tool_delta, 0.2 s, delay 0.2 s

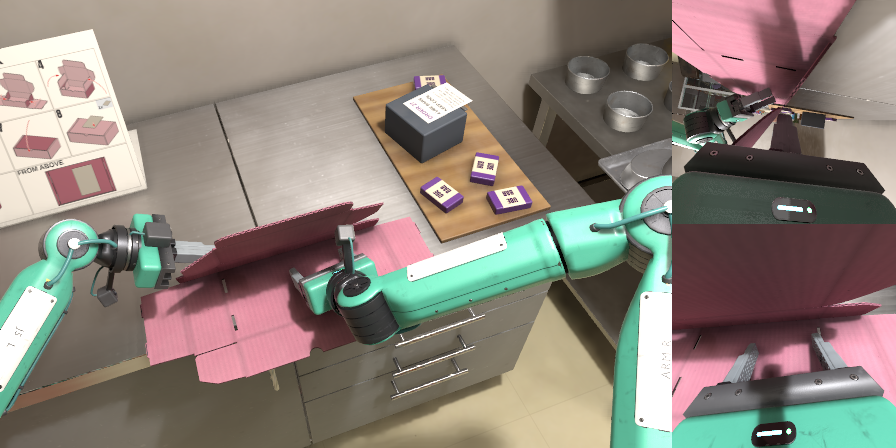R -59 768 558, -37 54 76, 90 0 44, 80. L -225 704 540, 82 49 29, -33 0 94, 0. Base. Camera 786, -3 76 64, 100 4 0

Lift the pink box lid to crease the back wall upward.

R487502509499496499500 L513574463493502501500 B500500500
